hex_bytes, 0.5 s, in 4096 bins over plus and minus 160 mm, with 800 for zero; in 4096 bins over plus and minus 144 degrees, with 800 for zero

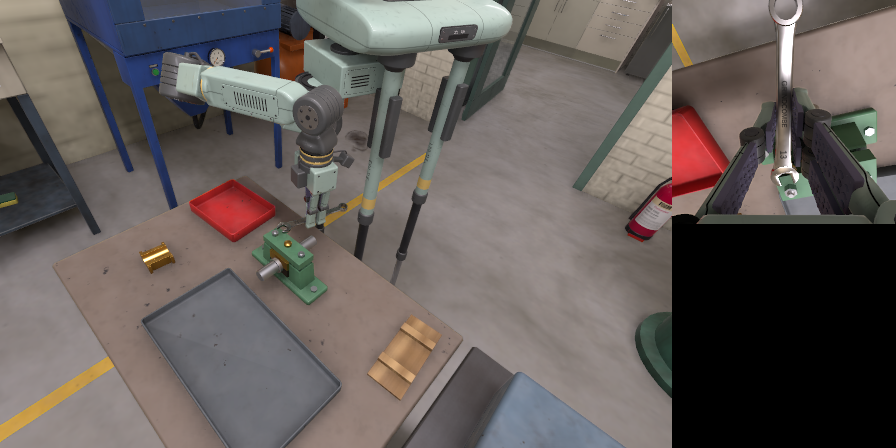R -8 521 574, 0 100 0, 52 0 -85, 12. Base. Camera 620, 6 69 73, 100 -8 0

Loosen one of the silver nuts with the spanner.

77A82A7F97F9800800FFC800800800
